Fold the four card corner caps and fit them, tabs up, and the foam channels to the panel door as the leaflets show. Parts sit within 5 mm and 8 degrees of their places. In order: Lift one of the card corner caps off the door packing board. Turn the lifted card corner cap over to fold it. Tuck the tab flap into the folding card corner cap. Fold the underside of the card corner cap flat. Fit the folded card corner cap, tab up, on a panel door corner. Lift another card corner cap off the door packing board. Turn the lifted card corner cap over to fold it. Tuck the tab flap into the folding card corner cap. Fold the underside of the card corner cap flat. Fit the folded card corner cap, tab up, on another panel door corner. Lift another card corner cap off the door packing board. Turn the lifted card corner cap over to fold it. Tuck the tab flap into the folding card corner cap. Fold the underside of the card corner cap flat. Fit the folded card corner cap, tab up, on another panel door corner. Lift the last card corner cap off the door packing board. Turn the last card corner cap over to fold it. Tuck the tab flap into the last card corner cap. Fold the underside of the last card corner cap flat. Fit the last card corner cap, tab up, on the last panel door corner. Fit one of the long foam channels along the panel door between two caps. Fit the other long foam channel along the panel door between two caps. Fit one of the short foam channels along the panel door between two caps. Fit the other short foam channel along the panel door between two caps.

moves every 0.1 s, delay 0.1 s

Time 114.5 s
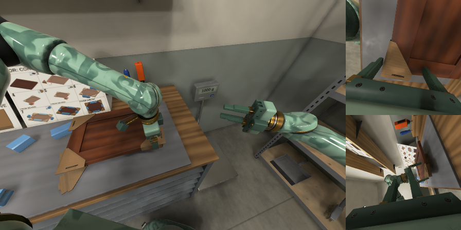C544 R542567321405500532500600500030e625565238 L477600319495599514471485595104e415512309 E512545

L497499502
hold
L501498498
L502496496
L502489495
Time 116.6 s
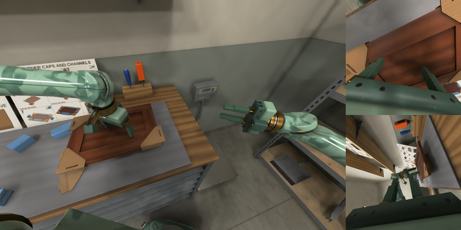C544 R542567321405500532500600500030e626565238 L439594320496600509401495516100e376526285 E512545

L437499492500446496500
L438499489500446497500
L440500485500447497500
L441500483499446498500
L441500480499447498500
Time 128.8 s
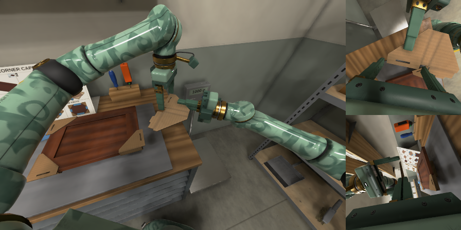C544 R504567333405500532501600500002e607568264 L493567336500600500468500405098e427535316 E512545

L500482500502500499500
L500465498504499498500
L497450490508492495500
L494444480512484493500
L491442472515477490500
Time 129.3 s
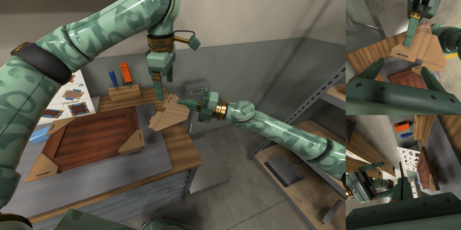C544 R504567333405500531501600500002e607568264 L492549332505599511479512403098e423522314 E512545

R500499499498500501500 L489445468516472488462
R500499499488500504500 L490454472513466487500
R500500500475500508500 L492464479508461486500
R500500500463500511500 L496478488501457485500
R500500500455500513500 L499490495496456484500
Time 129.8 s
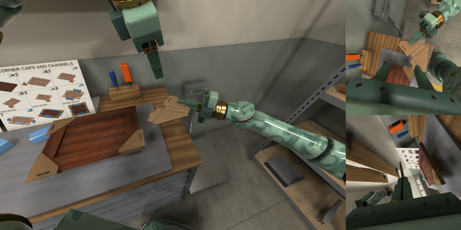C544 R504567333405500531490595469002e607566265 L488528320512593536545527415060e412501303 E512545

R500500500452500515500 L500496499494456483500
R500500500453500514500 L500497500495458483500
R500499499460500512500 L499497499496464486500
R500499499470500509500 L499497499496472489500
R500500499483500505500 L500498499498484494500
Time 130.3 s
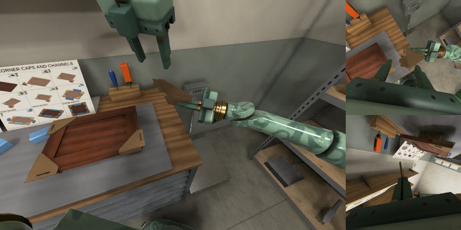C544 R504567333405500531472543414002e609560267 L487527320512593536593502463060e411494297 E512545

R500500500494500502500 L500499500499494498500
hold
hold
hold
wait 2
L500501500499488495464
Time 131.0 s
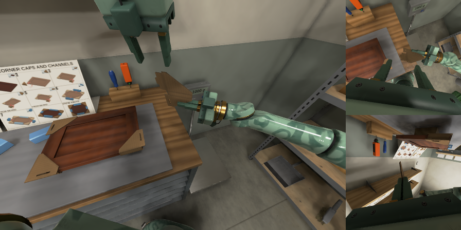C544 R504567333405500531471538412002e609560267 L488526320512593536595500468060e411493297 E512545

L500502500497475490500
L501503500495464486500
L501504501494457483500
L501505502494454482500
L500505502494453482500
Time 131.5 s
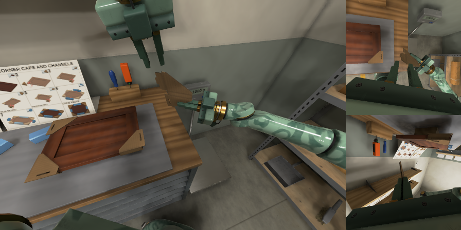C544 R504567333405500531471538412002e609560267 L488528321512593535595478524024e410489292 E512545

L500505501494453482500
L500505501494454482500
L501509503495460485500
L501513505496468488500
L502514505497482493500
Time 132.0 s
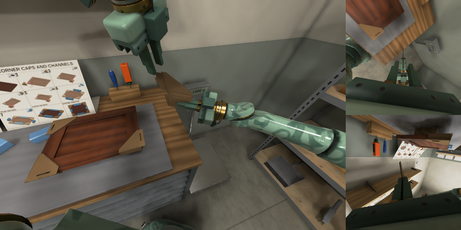C544 R504567333405500531471538412002e609560267 L488532322512593536540462584024e410485288 E512545

L502513505499494497476
L501508503
hold
L500500499
R500499499501500500500 L500500498
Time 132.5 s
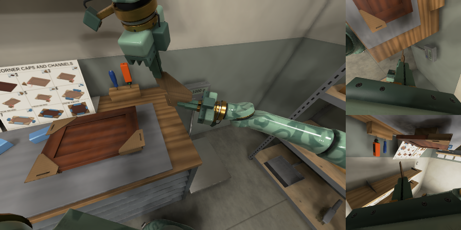C544 R504567333405500531471538412002e609560267 L489537324513593535529462588002e411486290 E512545

R500499499509500497500 L499502496
R500499499519500494500 L498504493e497496497
R499499499530499491500 L497507490
R499498499538499489500 L496509489
R499499499542500488500 L497512490
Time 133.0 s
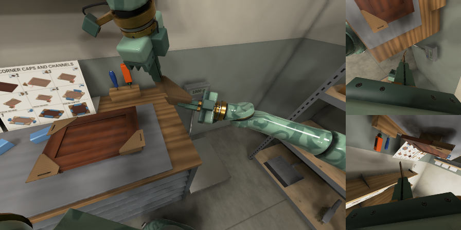C544 R504568334405501531477567429002e608563266 L488540321513593536529462588002e409486289 E512545

R499499499544500487500 L497514493
R499499499546499486500 L498516494
R499499498545499487500 L499517496
R499499498544499487500 L500517499
R499499499544499487500 L501517502
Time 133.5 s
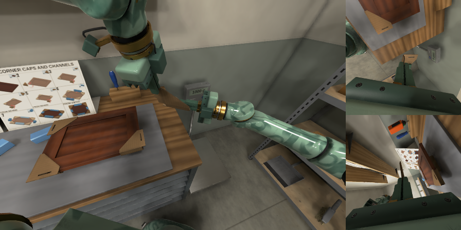C544 R504568334405501531500600498002e607569264 L487548318513593535529463588002e408488291 E512545

R499499499545499487500 L502516505
R499500499544500487500 L502516507
R499500499544500487500 L503514509
R499499499543499487500 L504512511
R500499499540499488500 L504509512
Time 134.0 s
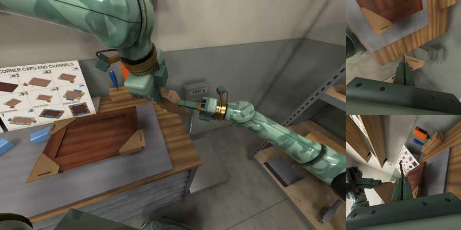C544 R504568334405501532524568569002e604576263 L488555321513593535530463588002e410491295 E512545

R499499499538499489500e496508497 L504507512
R499499499533499491500 L503505511
R500499499528499492500 L503503510
R500499499517500496500
hold
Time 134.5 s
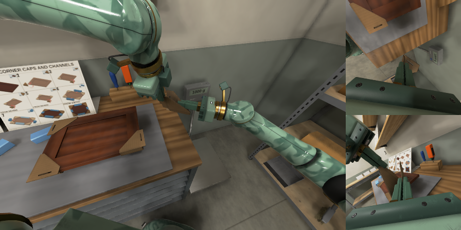C544 R504568334405501531531512594002e602579262 L490558327513593535530463588002e412494298 E512545

L500500500
R500499498500499500500
hold
hold
L500499500502512505500
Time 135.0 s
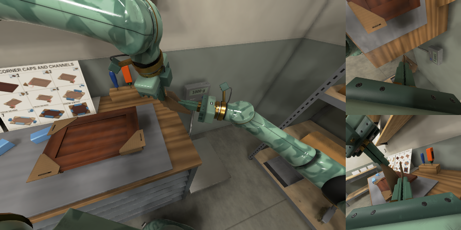C544 R504568334405501532531510594002e602579262 L490558327513593535530463588002e412494298 E512545

L500499499504525510500
L500500499505536514500
R500499500 L501502499506542516500
R500499500 L502503498506545517500
L503504498505546518500
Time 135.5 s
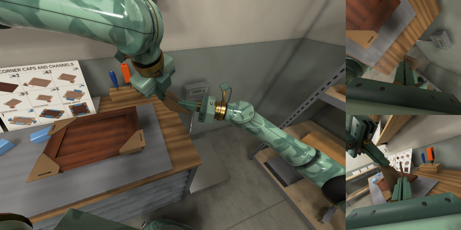C544 R504568333405501531531510594002e602579262 L490559327512592537583470547002e412499301 E512545

L504505497505546518500e503512508
L504507497505545518500
R500497499503500501500 L504508497504541516500
R499497499505500500500 L504508499503536514500
R499498499510500498500 L504509503502522509500
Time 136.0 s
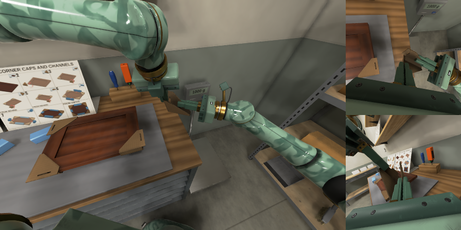C544 R504568333405502532532508595002e603579262 L492560326512592536598495480002e413505305 E512545

R499498499514499497500 L503508505
R499498499511499498500 L502505504
hold
R499499498
hold
